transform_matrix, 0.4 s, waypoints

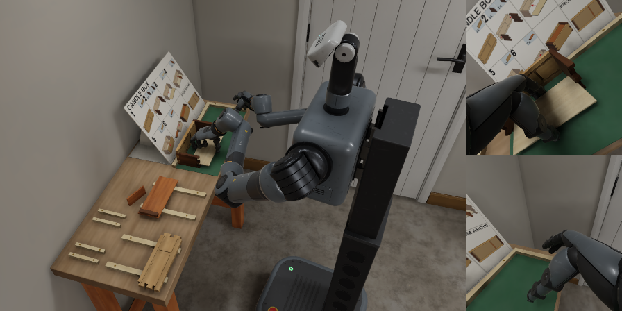R 551 -374 72, 66 9 -74, 23 -97 8, 90, tips 16 -7 124, 28 100 125, 6 100 125, -13 41 67. L 566 -138 23, 4 0 -100, -99 -15 -4, 76, tips 16 0 124, 28 -94 127, 6 -92 125, -14 -43 57. Base. Camera -102 900 1162, 33 -64 -70, -90 -44 -3
right matrix: 0.713 0.227 0.664 0.551 0.222 -0.971 0.093 -0.374 0.665 0.081 -0.742 0.072; gripper: 0.090; thumb: 0.016 -0.007 0.124; index: 0.028 0.100 0.125; middle: 0.006 0.100 0.125; ring: -0.013 0.041 0.067
left matrix: 0.147 -0.988 0.037 0.566 -0.989 -0.147 0.000 -0.138 0.005 -0.037 -0.999 0.023; gripper: 0.076; thumb: 0.016 0.000 0.124; index: 0.028 -0.094 0.127; middle: 0.006 -0.092 0.125; ring: -0.014 -0.043 0.057
base: 0.000 0.000 0.000

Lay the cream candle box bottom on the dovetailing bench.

right ring: -0.013 0.040 0.067
left gripper: 0.080; thumb: 0.016 0.002 0.124; index: 0.028 -0.096 0.127; middle: 0.006 -0.095 0.125
